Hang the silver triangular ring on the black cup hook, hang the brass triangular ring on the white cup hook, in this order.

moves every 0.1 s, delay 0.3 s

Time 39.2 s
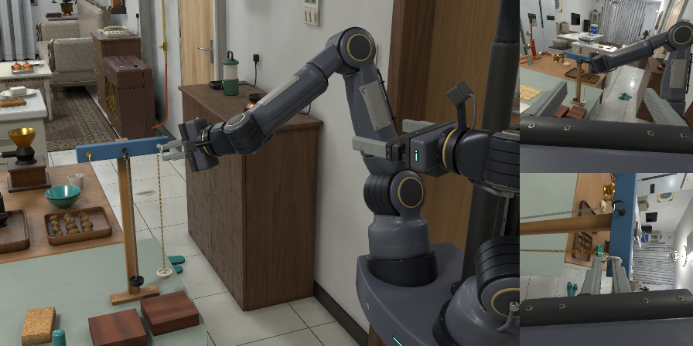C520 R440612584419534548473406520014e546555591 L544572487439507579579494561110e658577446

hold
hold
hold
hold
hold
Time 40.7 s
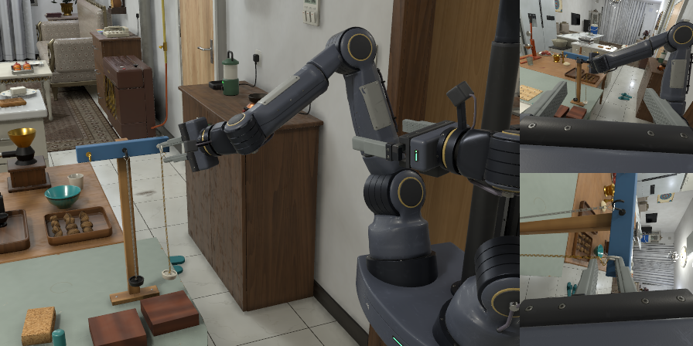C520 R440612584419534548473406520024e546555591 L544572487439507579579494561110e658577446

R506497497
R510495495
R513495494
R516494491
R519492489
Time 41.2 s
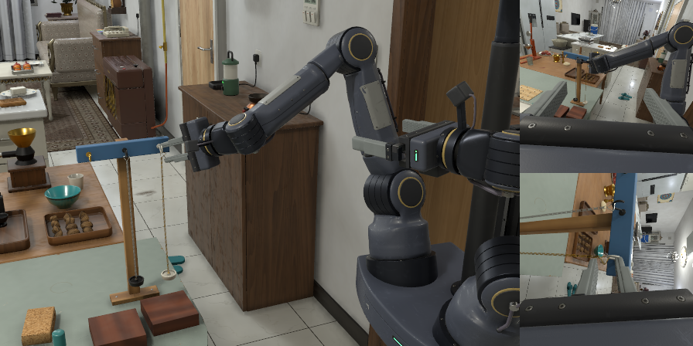C520 R441612584419534548473406520024e547555592 L544572487439507579579494561110e658577446

R524490487
R527488485
R527488485
R524490486
R518493490
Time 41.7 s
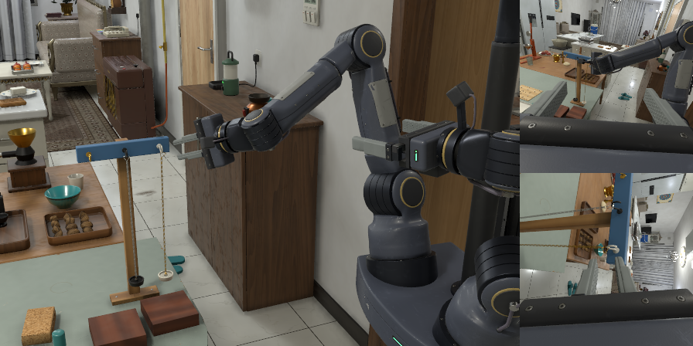C520 R450608578419534548473406520024e553553594 L544572487439507579579494561110e658577446

R512495493
R506497497
R503498499
hold
hold
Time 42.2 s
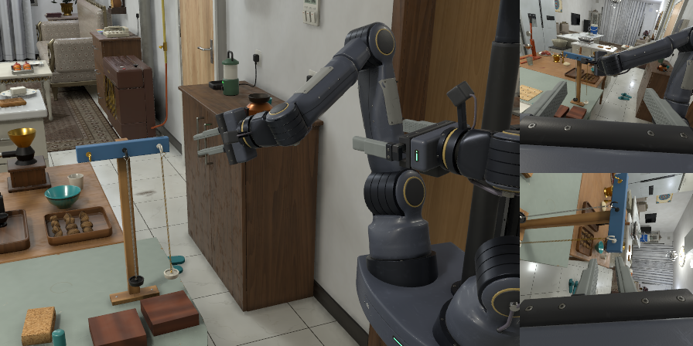C520 R462603571419534548473406520024e558553596 L544572487439507579579494561110e658577446

hold
hold
hold
hold
hold
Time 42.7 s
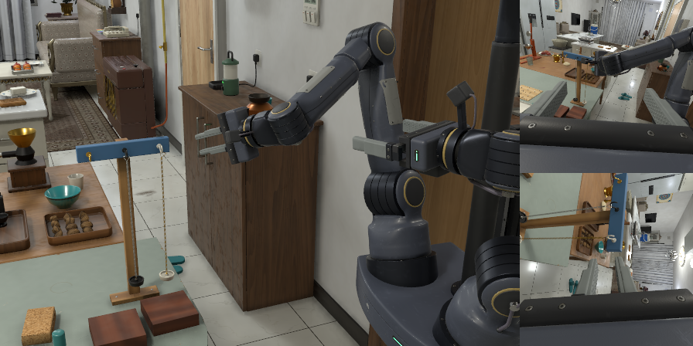C520 R462603571419534548473406520024e558553596 L544572487439507579579494561110e658577446

hold
hold
hold
hold
hold
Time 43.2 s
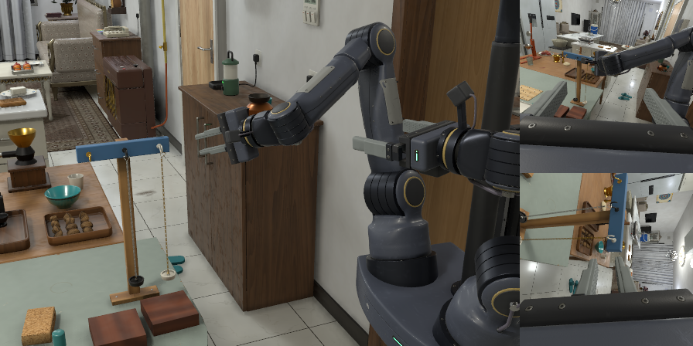C520 R462603571419534548473406520024e558553596 L544572487439507579579494561110e658577446

hold
hold
hold
hold
hold
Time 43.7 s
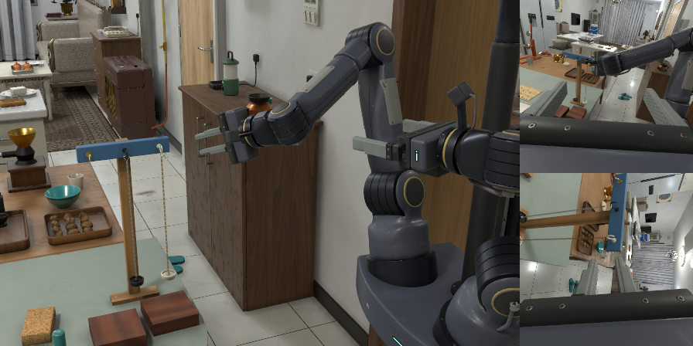C520 R462603571419534548473406520024e558553596 L544572487439507579579494561110e658577446

hold
hold
hold
hold
hold
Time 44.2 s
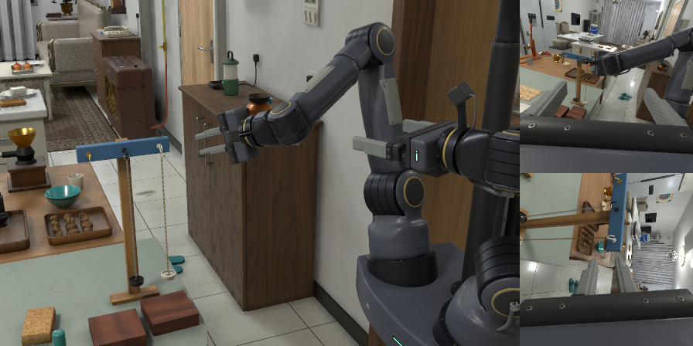C520 R462603571419534548473406520024e558553596 L544572487439507579579494561110e658577446

done
